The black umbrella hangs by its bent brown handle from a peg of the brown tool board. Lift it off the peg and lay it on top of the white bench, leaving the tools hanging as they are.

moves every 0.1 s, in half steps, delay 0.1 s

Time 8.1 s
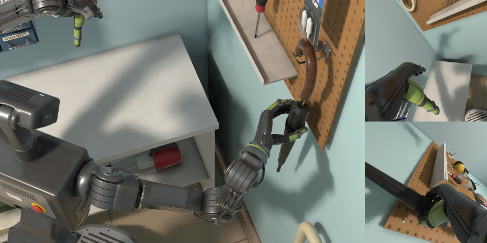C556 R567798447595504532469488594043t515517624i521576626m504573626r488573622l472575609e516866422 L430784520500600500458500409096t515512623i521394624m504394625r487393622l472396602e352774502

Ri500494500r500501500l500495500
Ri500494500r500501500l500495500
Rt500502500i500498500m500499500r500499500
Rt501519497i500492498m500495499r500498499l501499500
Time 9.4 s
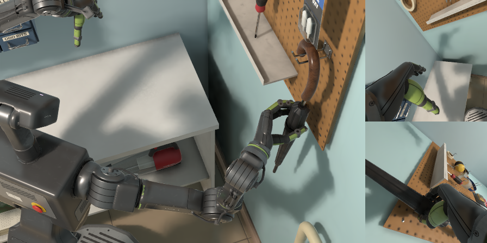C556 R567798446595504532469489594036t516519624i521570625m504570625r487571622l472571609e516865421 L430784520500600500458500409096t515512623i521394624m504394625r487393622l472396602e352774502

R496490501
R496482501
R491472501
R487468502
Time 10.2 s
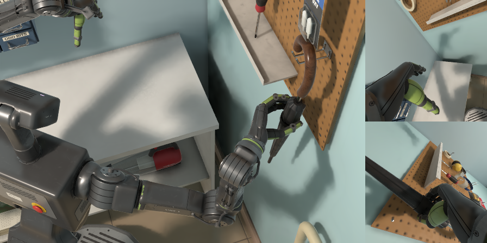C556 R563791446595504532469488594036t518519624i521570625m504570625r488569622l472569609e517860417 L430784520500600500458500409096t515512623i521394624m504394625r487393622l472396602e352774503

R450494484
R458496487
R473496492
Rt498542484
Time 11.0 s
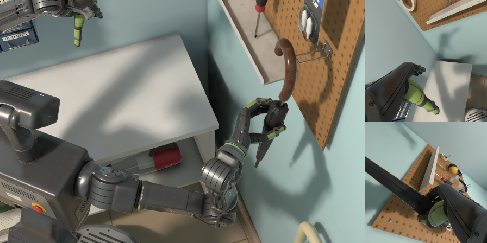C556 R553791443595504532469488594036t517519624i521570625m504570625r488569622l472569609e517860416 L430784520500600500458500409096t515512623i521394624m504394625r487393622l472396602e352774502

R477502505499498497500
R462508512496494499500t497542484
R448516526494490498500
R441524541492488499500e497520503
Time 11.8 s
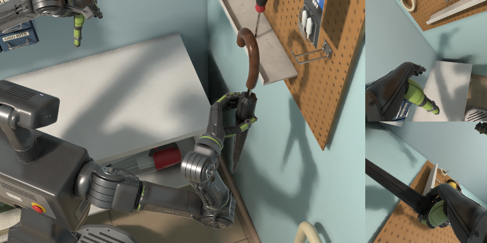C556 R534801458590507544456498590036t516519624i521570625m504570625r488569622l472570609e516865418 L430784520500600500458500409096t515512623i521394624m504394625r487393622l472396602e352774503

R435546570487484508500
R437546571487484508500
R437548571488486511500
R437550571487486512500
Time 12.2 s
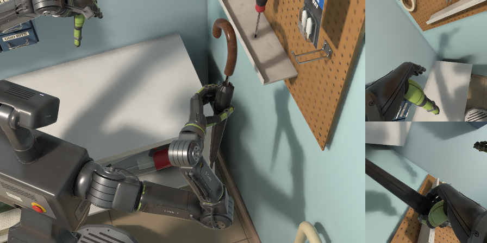C556 R521812473583516553446504584036t516519624i521570625m504570625r488570622l472570609e515868418 L430784520500600500458500409096t515512623i521394624m504394625r487393622l472396602e352774503

R439550570486488514500
R440552568488490517500
R440552568487492519500t497541484r501493498e505488504
R442552568486492521500e507484509
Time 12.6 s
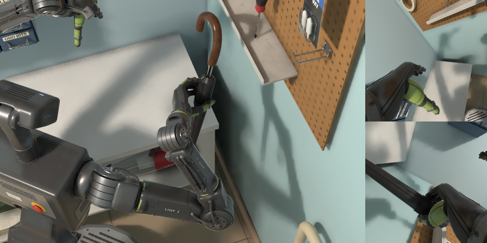C556 R508825489576531557439506579036t516519624i521570625m504570625r488570622l472570609e515868418 L430784520500600500458500409096t515512623i521394624m504394625r487393622l472396602e352774502

R442554568488494523500e507480517
R442556568488496523500e506486538
R442556567487498525500e503502563
R442558567486498527500e497518580
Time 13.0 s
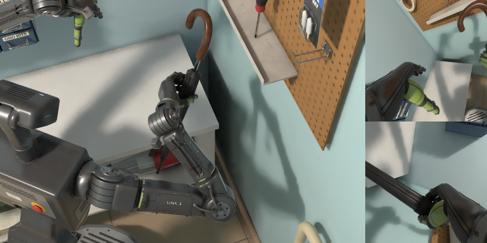C556 R495838504568549555435504576036t515518624i521569625m504569625r488570622l472570609e517863423 L430784520500600500458500409096t515512623i521394624m504394625r487393622l472396602e352774502

R443560565486500527500e489528583
R442562560486502527500
R443564558485502529500
R444568556483504530500
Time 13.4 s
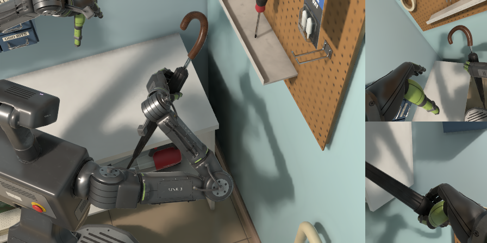C556 R483853518556568548436499577036t514518624i521569625m504569625r488570622l472570609e515869440 L430784520500600500458500409096t515512623i521394624m504394625r487393622l472396602e352774502

R444570555483506530500
R445570553484506528500
R446572551484506528500
R446576549483508530500
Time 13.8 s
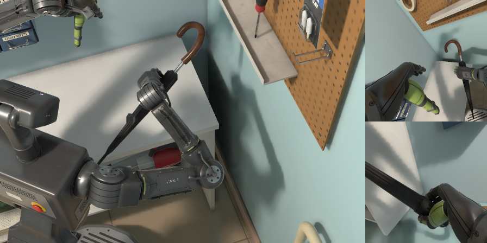C556 R473868528543582537439496579036t514518624i521569625m504569625r488570622l472570609e508877453 L430784520500600500458500409096t515512623i521394624m504394625r487393622l472396602e352774502

R448578545483510530500
R447580543482510527500
R447580541482508527500t500543484i500478492m501489496r500493498l501497500
R449582537482508526500
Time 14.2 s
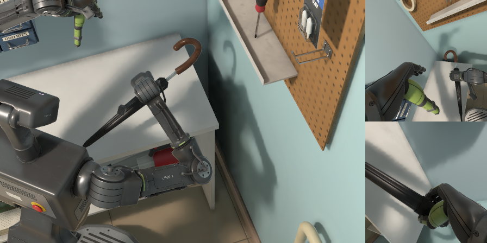C556 R460889539523595520447495584036t514518624i521569625m504569625r488570622l472570609e500886461 L430784520500600500458500409096t515512623i521394624m504394625r487393622l472396602e353774502

R452586534483508524500
R453588532484508522500
R456586527485508518500
R460580522486506514500
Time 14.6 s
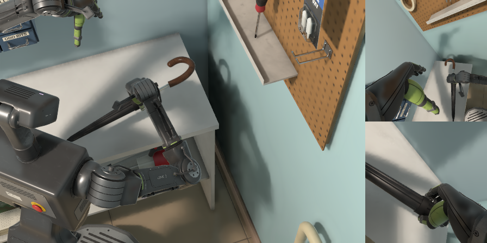C556 R449908546507600506453498588036t514518624i522568625m505570625r488570622l472571609e491895464 L430784520500600500458500409096t515512623i521394624m504394625r487393622l472396602e353774502

R469570515490504509500
R478560509494502506500
R488544504
R493530502499500502500t501543485i498478493m500489496
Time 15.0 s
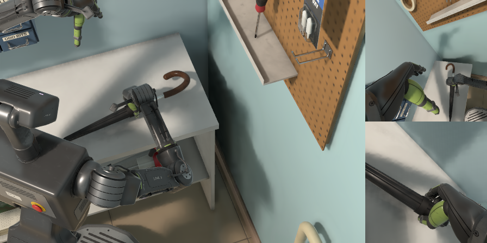C556 R443924549500600499455501589036t514518624i522568625m505570625r488570622l472571609e484901464 L430784520500600500458500409096t515512623i521394624m504394625r487393622l472396602e353774502

R497514501
R498502499
hold
hold
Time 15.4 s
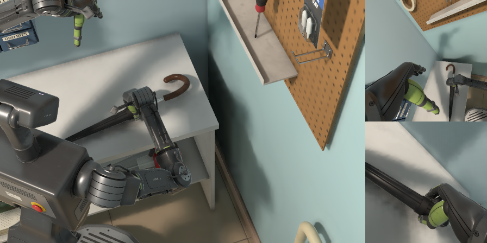C556 R443927550499600498455501589036t514518624i521569625m505570625r487570622l472571609e483903464 L430784520500600500458500409096t515512623i521394624m504394625r487393622l472396602e353774502

hold
hold
R501496498
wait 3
R498498499
R498504499t502542484l500497500
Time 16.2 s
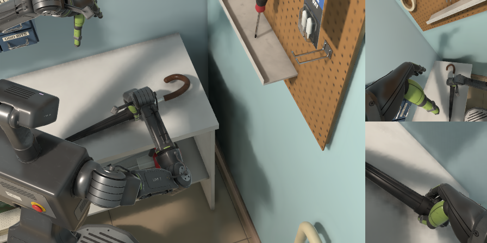C556 R443927550499600499455501589036t514518624i521569625m505570625r487570622l472571609e483903463 L430784520500600500458500409096t515512623i521394624m504394625r487393622l472396602e353774502

R498508499
R498508499
R498506499
R499508497
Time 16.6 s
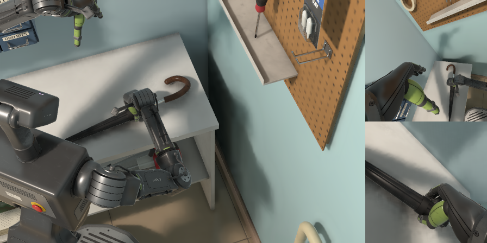C556 R443929550499600499455501589036t515518624i521569626m505570625r487570622l472570609e483903463 L430784520500600500458500409096t515512623i521394624m504394625r487393622l472396602e353774502

R499508497
R498508499
R498506499
R498496499t501542485l501496499
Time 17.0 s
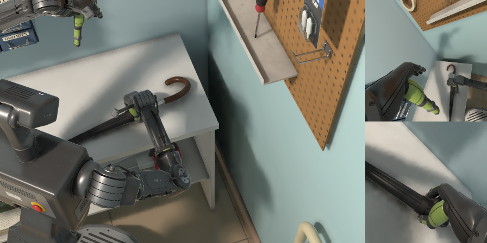C556 R443931550500600499455501589036t515518624i521569626m505570625r487570622l472570609e483904462 L430784520500600500458500409096t515512623i521394624m504394625r487393622l472396602e353774502

R499496497
hold
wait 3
Rt501541486l500497500
Rt500520496i500489498m500495499r500497499l500499500
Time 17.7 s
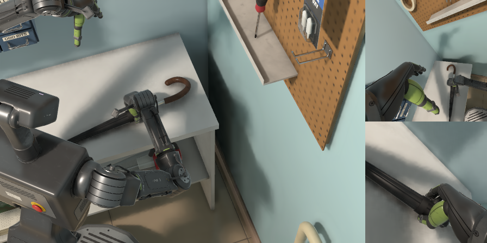C556 R443931550500600499455501589036t515518624i521569626m505570625r487569622l472570609e483904462 L430784520500600500458500409096t515512623i521394624m504394625r487393622l472396602e353774502

Rt500499500i500501500m500501500r500501500l500501500
Rt500498500i500502500m500502500r500503500l500502500
Rt500497500i500504500m500504500r500504500l500504500
Rt499492500i500512500m500511500r500511500l500513500
Rt499491500i500513500m500512500r500512500l500514500
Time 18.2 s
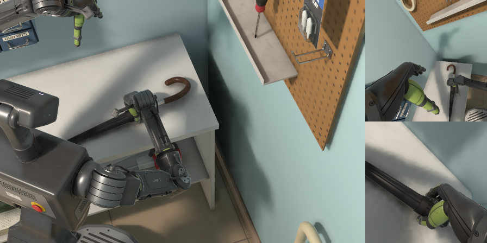C556 R443931550499600499455501589044t516514624i521573626m504573625r487573622l472573609e483904462 L430784520500600500458500409096t515512623i521394624m504394625r487393622l472396602e353774502

Rt499496500i500509500m500508500
Ri500502499
Rt500502500
hold
hold
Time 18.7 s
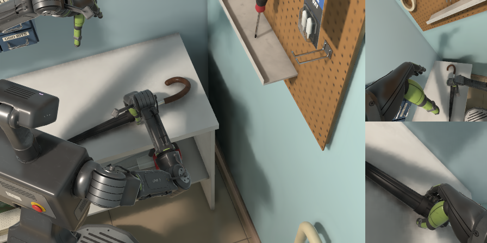C556 R443931550499600499455501589059t515509624i521583625m504583625r487584622l472586609e483904462 L430784520500600500458500409096t515512623i521394624m504394625r487393622l472396602e353774502

R497480497t500491500i500510500m500510500r500509500l501505499
R497462497t500480499i500521500m500521500r500517500l500514495
R499440496t500480499i500520499m500521500r500520500l500515495
R503426492
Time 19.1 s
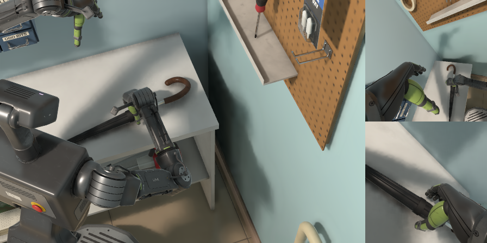C556 R443928549499600499455501589079t515500625i521595626m504594626r487593622l473592607e483903463 L430784520500600500458500409096t515512623i521394624m504394625r487393622l472396602e353774502

R504420482
R505422474r500502500l500503498
R508430467
R511444464
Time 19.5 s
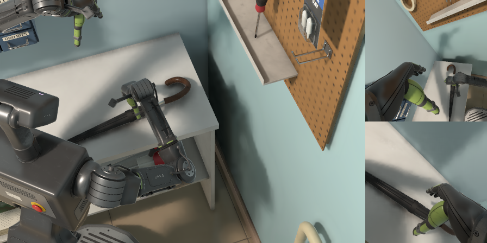C556 R444910545499600499455501589096t515488623i521605624m504606626r487607622l472603603e487898466 L430784520500600500458500409096t515512623i521394624m504394625r487393622l472396602e353774502

R508462471l500500501
R503478480
Rl499500500
R499496497l499501500
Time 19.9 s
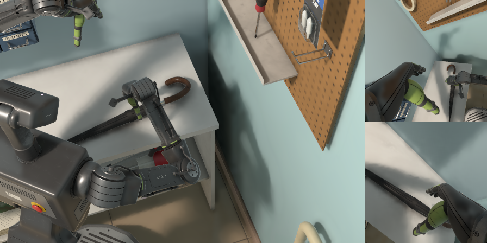C556 R446903540500600499455501589096t515488623i521605624m504606626r487607622l473603603e490895465 L430784520500600500458500409096t515512623i521394624m504394625r487393622l472396602e353774502

R498498499
hold
hold
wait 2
R496500499
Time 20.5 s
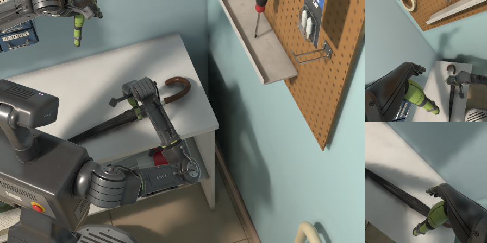C556 R446903540499600499455501589096t515488623i521605624m504606626r487607622l472604602e490895465 L430784520500600500458500409096t515512623i521394624m504394625r487393622l472396602e353774502

hold
R496498499
hold
hold
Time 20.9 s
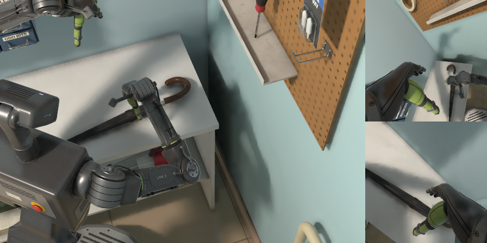C556 R446903540499600499455501589096t515488623i521605624m504606626r487607622l472604602e490895465 L430784520500600500458500409096t515512623i521394624m504394625r487393622l472396602e353774502

hold
hold
hold
hold
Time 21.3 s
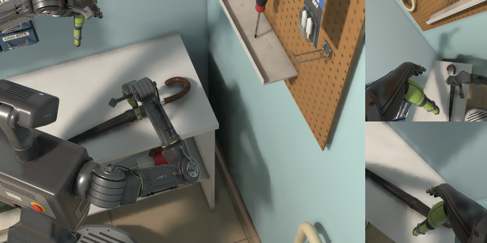C556 R446903540499600499455501589096t515488623i521605624m504606626r487607622l472604602e490895465 L430784520500600500458500409096t515512623i521394624m504394625r487393622l472396602e353774502

hold
hold
hold
hold
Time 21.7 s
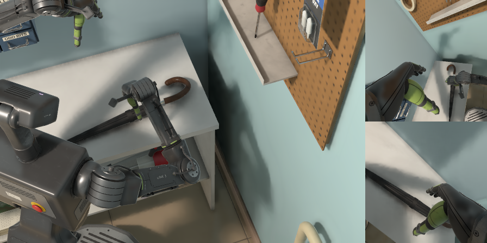C556 R446903540499600499455501589096t515488623i521605624m504606626r487607622l472604602e490895465 L430784520500600500458500409096t515512623i521394624m504394625r487393622l472396602e353774502

done
